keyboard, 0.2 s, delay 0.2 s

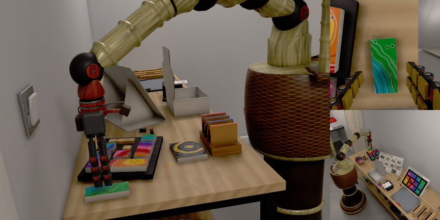R -198 397 774, 1 100 1, 14 1 -99, 74. Base. Camera 1307, -2 29 96, 100 8 0

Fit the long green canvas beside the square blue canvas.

> f16 x14
